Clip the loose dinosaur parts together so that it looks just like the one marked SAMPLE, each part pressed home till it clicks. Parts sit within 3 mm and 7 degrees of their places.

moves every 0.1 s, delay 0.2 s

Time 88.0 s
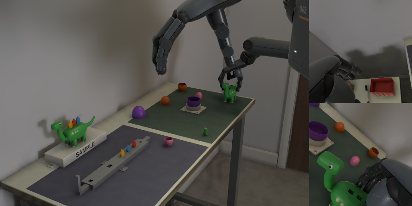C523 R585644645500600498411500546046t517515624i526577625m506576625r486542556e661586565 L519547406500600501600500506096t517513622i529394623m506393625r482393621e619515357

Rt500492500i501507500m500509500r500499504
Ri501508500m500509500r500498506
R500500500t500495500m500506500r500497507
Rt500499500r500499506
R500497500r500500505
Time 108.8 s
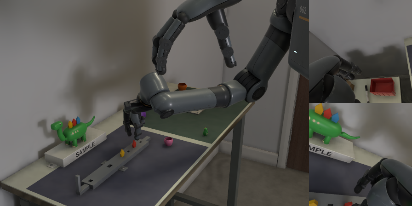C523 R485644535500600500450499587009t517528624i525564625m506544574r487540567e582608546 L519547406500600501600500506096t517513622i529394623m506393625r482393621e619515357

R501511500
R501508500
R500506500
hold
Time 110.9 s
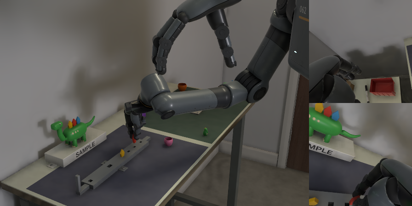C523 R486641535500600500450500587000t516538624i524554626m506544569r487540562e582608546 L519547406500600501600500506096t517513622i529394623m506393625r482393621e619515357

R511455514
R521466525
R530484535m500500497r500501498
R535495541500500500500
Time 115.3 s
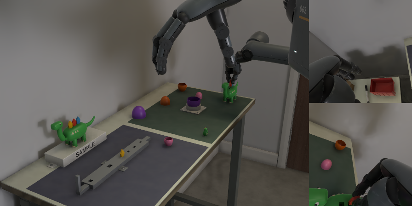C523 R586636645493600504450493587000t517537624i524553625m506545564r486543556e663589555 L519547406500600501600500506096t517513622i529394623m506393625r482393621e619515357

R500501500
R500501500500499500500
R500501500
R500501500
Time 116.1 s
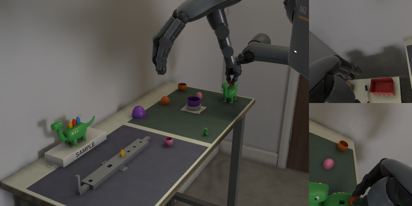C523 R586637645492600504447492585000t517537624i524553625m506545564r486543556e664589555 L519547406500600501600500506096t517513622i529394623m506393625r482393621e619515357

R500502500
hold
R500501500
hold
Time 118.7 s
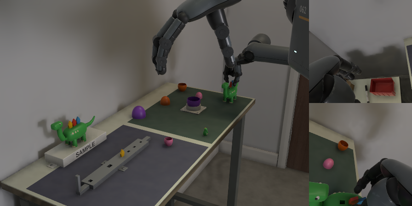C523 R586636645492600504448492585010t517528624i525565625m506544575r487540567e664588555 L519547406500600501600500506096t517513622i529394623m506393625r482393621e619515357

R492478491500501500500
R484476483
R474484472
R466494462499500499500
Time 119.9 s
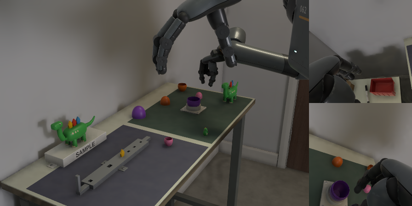C523 R551625605494600503449494586010t517528624i525565625m506544575r487540567e651600554 L519547406500600501600500506096t517513622i529394623m506393625r482393621e619515357

R464500459499500499500e466516500
R464500459e464515499
R464500458e462514497
R464500458499500500500e461512501
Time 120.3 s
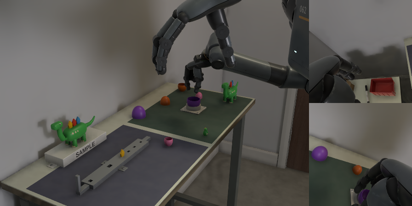C523 R535625587496600503449495586010t517528624i525565625m506544575r487540567e636607554 L519547406500600501600500506096t517513622i529394623m506393625r482393621e619515357

R463500458e459509501
R464500459499500499500e458508494
R464500458e457506488
R464500457e457504488
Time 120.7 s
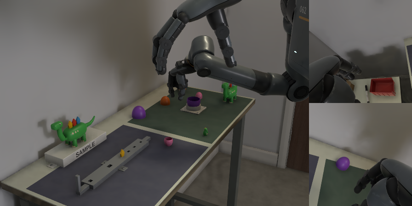C523 R519625569497600502450496586010t517528624i525565625m506544575r487540567e618612553 L519547406500600501600500506096t517513622i529394623m506393625r482393621e619515357

R465500457499500499500e457500496
R465500459e457497494
R465500460e459496485
R465500458e460494478
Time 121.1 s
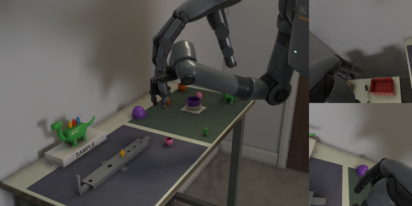C523 R503625551498600502450497587010t517528624i525565625m506544575r487540567e598612549 L519547406500600501600500506096t517513622i529394623m506393625r482393621e619515357

R464499457499500500500e461491476
R465500458
R466505458499500500500
R468512462
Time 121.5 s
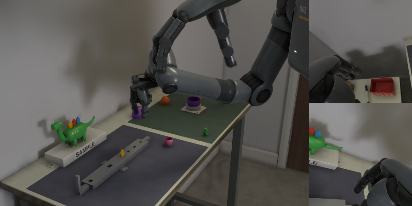C523 R487625532499600501451499587010t517528624i525565625m506544575r487540567e581608539 L519547406500600501600500506096t517513622i529394623m506393625r482393621e619515357

R477526473499499500500
R488539485
R496538494e500501504
R500528499e500501511
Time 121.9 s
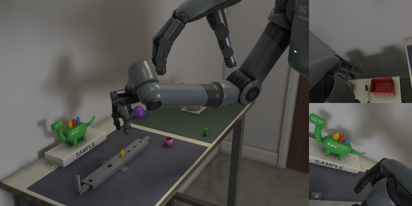C523 R477636520500600500451500587010t517528624i525565625m506544575r487540567e572604531 L518547406500600501600500506096t517513622i529394623m506393625r482393621e619515357

R501515502e500501508
R501505501
hold
hold
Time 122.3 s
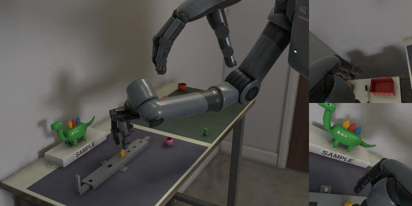C523 R476644520499600500451500587010t517528624i525565625m506544575r487540567e572604534 L519547406500600501600500506096t517513622i529394623m506393625r482393621e619515357

R501506500500501500500e498499505
R501513501500502500500e497498508
R501513501e497498507
R500511501e498499506
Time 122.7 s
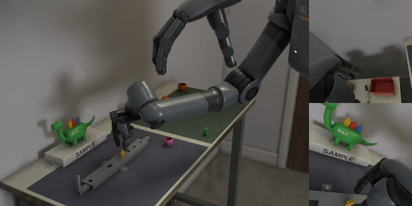C523 R477646520499600500452500588010t517528624i525565625m506544575r487540567e572604536 L519547406500600501600500506096t517513622i529394623m506393625r482393621e619515357

R500508500e498499506
R501505500e498499505
Re499499503
hold
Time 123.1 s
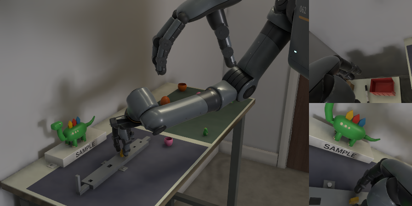C523 R477650520499600500452500588010t517528624i525565625m506544575r487540567e571603538 L519547406500600501600500506096t517513622i529394623m506393625r482393621e619515357

hold
R500500500t500503500i500495500
Rt500505500i500493500
Rt500505500i500493499
Rt499505500i499492499
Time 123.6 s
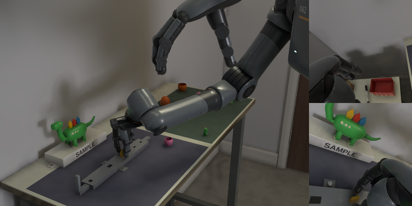C523 R477650520499600500452500588008t517529624i525563626m506544575r487540567e571603539 L519547406500600501600500506096t517513622i529394623m506393625r482393621e619515357

Rt500505500i500493500
Rt500505500
Rt500505500i499495500
Rt500503499i499494498
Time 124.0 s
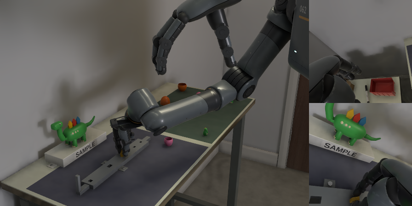C523 R477650520499600500452500588000t517535624i524555626m506544575r487540567e571603539 L519547406500600501600500506096t517513622i529394623m506393625r482393621e619515357

Rt501506497i499491496m500500498r500500498
Rt501508497i499490496m500500497r500500497
Rt501510497
R500498500t502509498i499491497m500500497r500500497
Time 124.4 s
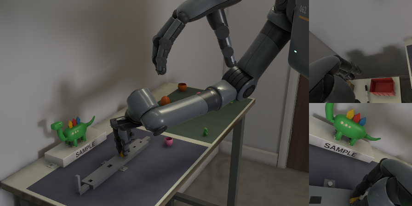C523 R477650520499600500452500588000t516536624i524552625m506544574r487540566e571603539 L519547406500600501600500506096t517513622i529394623m506393625r482393621e619515357

R500496500m500500497r500500497e497498505
R500493500m500500497e495497508
R500491501i499490496m500500497r500500497e496497507
R500486500e497498504
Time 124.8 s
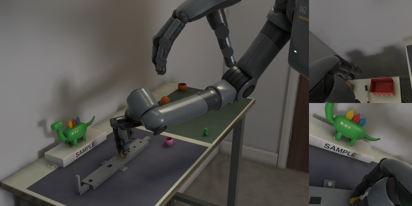C523 R477649520499600500452500588000t516536624i524553625m506544570r487540562e570603540 L519547406500600501600500506096t517513622i529394623m506393625r482393621e619515357

R500478500m500500497r500500497e496498503
R499465500t502506498i500493497m500500497r500501498
R501456502t502504499i500495498m500501498
R508454510m500500501r500501501
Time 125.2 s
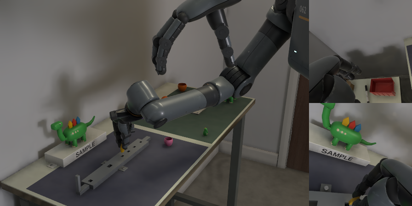C523 R477641520499600500452500588000t516536624i524552625m506544567r487540559e568601542 L519547406500600501600500506096t517513622i529394623m506393625r482393621e619515357

R516459520t502505499i500493498e507503510
R525475531t501507498e519508518
R532490539500501500500i499491497e529511526
R535498543t501508498m500500499r500500499e535511530
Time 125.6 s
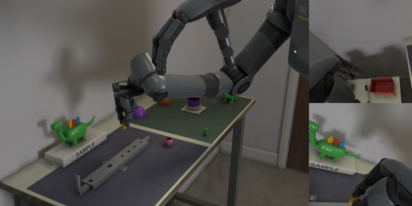C523 R482622525499600500452500588000t516536624i524553625m506544567r487541559e572603547 L518547406500600501600500506096t517513622i529394623m506393625r482393621e619515357

R535501543t502509497i499490496m500501498r500501498
R535501542
R535500541m500501498r500501498
R535500541m500500498
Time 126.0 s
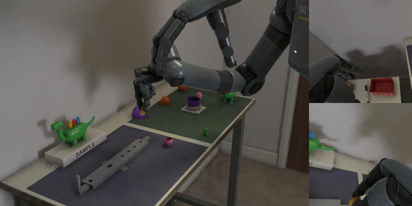C523 R498621544498600500452500588000t516536623i524552625m506544566r487542558e589607560 L519547406500600501600500506096t517513622i529394623m506393625r482393621e619515357

R536500542
R536501542e547492523
R536501542500500500500e548489521
R535500542
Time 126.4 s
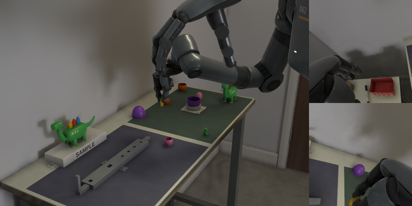C523 R514621562498600500452500587000t516536623i524552625m506545564r486543557e609605570 L519547406500600501600500506096t517513622i529394623m506393625r482393621e619515357

R536499542
R536500541
R536500542
R536500541
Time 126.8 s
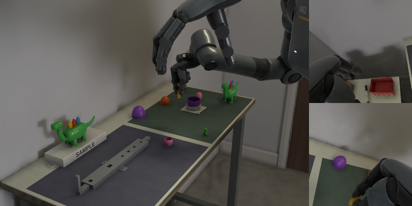C523 R530621580498600499451500587000t516536623i524552625m506545564r486543557e631600574 L519547406500600501600500506096t517513622i529394623m506393625r482393621e619515357

R536500541
R536500541501499500500e541478494
R536500541e537477493
R537500541
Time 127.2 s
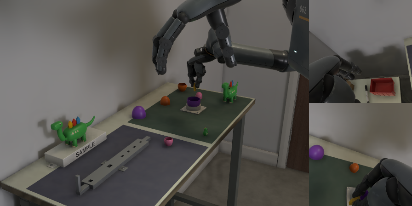C523 R545621598498600499451500587000t516536623i524552625m506545564r486543557e651591572 L519547406500600501600500506096t517513622i529394623m506393625r482393621e619515357

R536500541
R536500541
R537500541t503508498e514496482
R536500540500500500500e503512476
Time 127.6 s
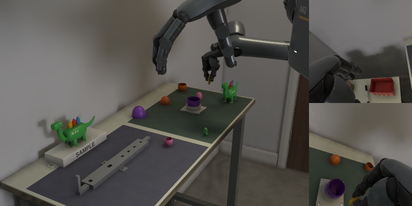C523 R561621616498600499450500586000t516536623i524552625m506545564r486543557e663582567 L519547406500600501600500506096t517513622i529394623m506393625r482393621e619515357

R536502539e500511481
R534507537e502503491
R530514533e497507492
R519520521e493512491
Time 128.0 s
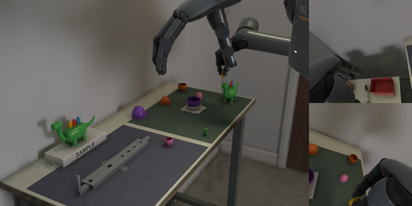C523 R577622633498600499449500586000t516536623i524552625m506545564r486543557e665585560 L519547406500600501600500506096t517513622i529394623m506393625r482393621e619515357

R507521507e494509493
R501514501e497504496
Rt503506499i499493498e499501499
Rt503505499i500495498m500500502r500499502
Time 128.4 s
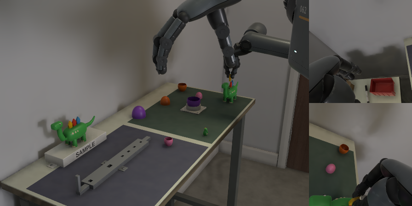C523 R584630641498600499450500586000t516536623i524552625m506545564r486543557e663588557 L519547407500600501600500506096t517513622i529394623m506393625r482393621e619515357

Rm500500503r500499503
R500501500500499500500m500499504r500499503
R500505500501498502500r500499502
R500509499503499503500
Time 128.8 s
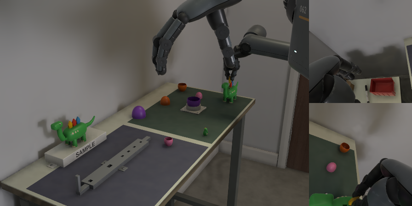C523 R584630641498600499449499586000t517536624i524553625m506545566r487542559e663588557 L519547406500600501600500506096t517513622i529394623m506393625r482393621e619515357

R500510499502499502500
R499508499501499501500
R499505500
R500503500
